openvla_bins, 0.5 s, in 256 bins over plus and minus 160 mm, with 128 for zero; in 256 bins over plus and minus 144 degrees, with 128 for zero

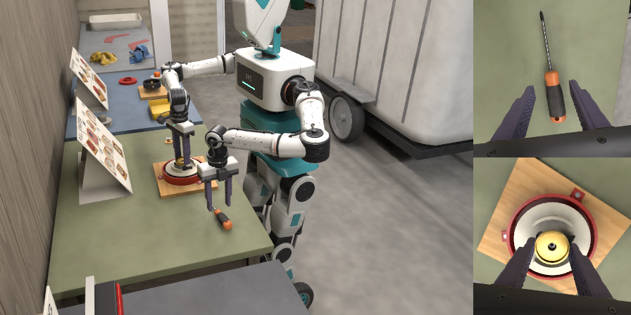R -213 3 1595, 0 87 50, -63 -38 67, 54. L -61 160 1386, 0 87 50, 91 -21 37, 56. Base. Camera 1745, 0 -87 -50

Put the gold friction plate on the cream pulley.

128 132 130 128 128 128 87 128 128 128 128 128 128 111 128 128 128
